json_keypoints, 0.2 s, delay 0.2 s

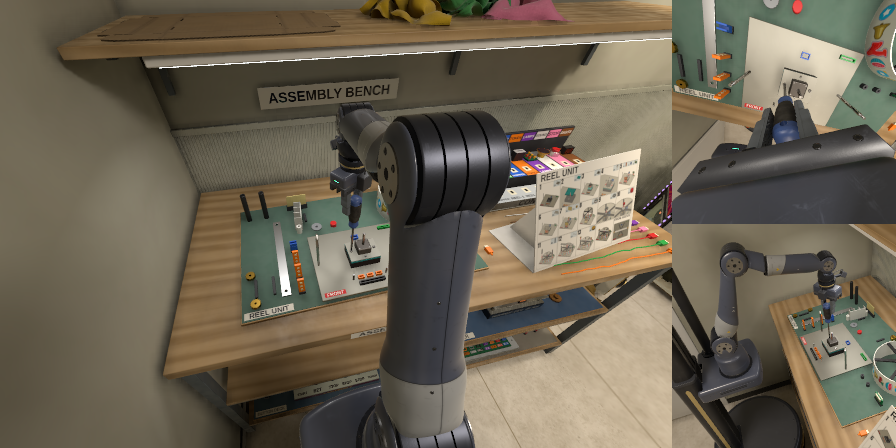R 532 -38 229, 0 0 -100, 53 -85 0, 31. Base. Camera 21 133 688, 69 -18 -70, -25 -97 0
{"arm": {"points": [532.8, -37.6, 348.6, 518.9, -16.3, 228.6, 545.9, -59.5, 228.6]}, "base": [0.0, 0.0, 0.000]}

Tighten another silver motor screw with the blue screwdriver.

{"arm": {"points": [526.4, -32.8, 349.1, 505.8, -30.1, 229.1, 546.8, -37.1, 229.1]}, "base": [0.0, -0.1, 0.000]}
